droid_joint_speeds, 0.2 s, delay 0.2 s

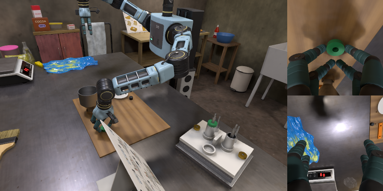R joints 124 30 -107 74 -62 98 132, 525 -169 334, 0 0 -100, 0 100 0, 112, tips 19 -66 131, 19 66 131, -19 66 131, -19 -66 131. L joints 73 61 -86 68 -80 69 27, 541 407 32, 10 -23 -97, 91 41 0, 34, tips 18 26 131, 19 -24 131, -19 -7 131, -19 10 131. Torso joints 677. Base. Camera 587 1038 578, -31 -79 -53, -94 34 4

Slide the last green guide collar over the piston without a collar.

[0.00, 0.00, 0.00, 0.00, 0.00, 0.00, 0.00, 0.00, 0.000, 0.000, 0.000, 0.000, 0.000, 0.000, 0.000, 0.000, 0.000, 0.000, 0.000, 0.000, 0.00, 0.00, 0.00, 0.00, 0.00, 0.00, 0.00, 0.87, 0.000, -0.056, -0.015, 0.000, 0.083, -0.027, 0.000, 0.074, -0.044, 0.000, -0.071, -0.041, 0.000, 0.000, 0.000, 0.00]
